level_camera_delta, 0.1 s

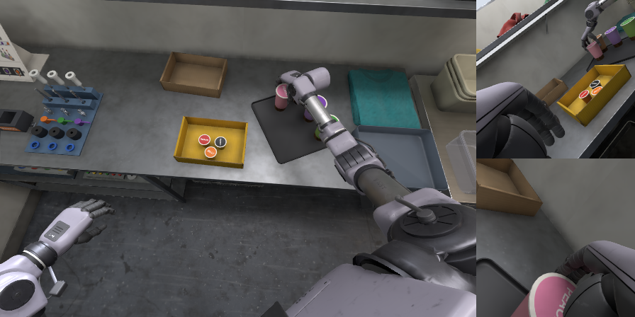R 201 742 600, -3 100 6, -43 -7 90, 72, tips 15 -4 125, 24 83 125, 5 85 126, -14 77 122, -33 71 110. L -376 606 50, 12 95 27, -38 30 -87, 30, tips 15 -24 124, 22 -70 126, 5 -69 126, -13 -70 121, -33 -70 109. Base. Head -36 69. Camera 1685, 0 93 36, 100 0 0

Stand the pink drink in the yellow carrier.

R500500500500500500480t500519501i499489499m500494499r500499500l498507500 L500500500500500500501t500501500i500501500m500500499r500500500l500499500 B500500500
